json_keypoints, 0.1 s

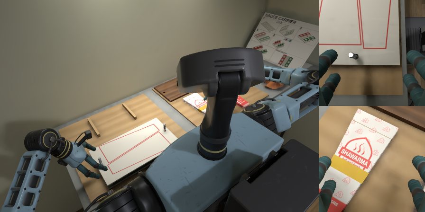R 441 -455 882, 52 26 -82, 46 -89 1, 104, tips 19 -60 131, 19 60 131, -19 60 131, -19 -60 131. L 381 214 921, 0 -50 -87, -100 1 0, 89, tips 19 53 131, 19 -52 131, -19 -53 131, -19 53 131. Base. Camera -144 270 1562, 64 -42 -64, -58 -81 -4
{"right": {"points": [379.1, -485.9, 980.1, 412.3, -400.1, 881.1, 469.6, -510.5, 882.8], "thumb": [18.6, -60.5, 131.3], "index": [18.6, 60.1, 130.7], "middle": [-18.6, 60.1, 131.1], "ring": [-18.6, -60.1, 131.1]}, "left": {"points": [381.9, 273.4, 1025.5, 327.0, 214.3, 921.3, 435.9, 212.9, 921.7], "thumb": [18.6, 52.6, 131.2], "index": [18.6, -52.4, 131.4], "middle": [-18.6, -53.3, 131.2], "ring": [-18.6, 53.4, 131.2]}, "base": [0.0, 0.0, 0.000]}

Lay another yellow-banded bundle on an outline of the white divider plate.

{"right": {"points": [387.5, -544.1, 973.2, 444.4, -470.3, 875.3, 469.4, -592.0, 877.0], "index": [18.6, 60.1, 130.8], "middle": [-18.6, 60.2, 131.0], "ring": [-18.6, -60.7, 131.1]}, "left": {"points": [382.0, 273.5, 1025.5, 326.8, 214.4, 921.3, 436.1, 213.0, 921.5], "thumb": [18.6, 52.8, 131.1], "index": [18.6, -53.2, 131.4], "ring": [-18.6, 53.2, 131.2]}, "base": [-0.3, -0.2, 0.000]}
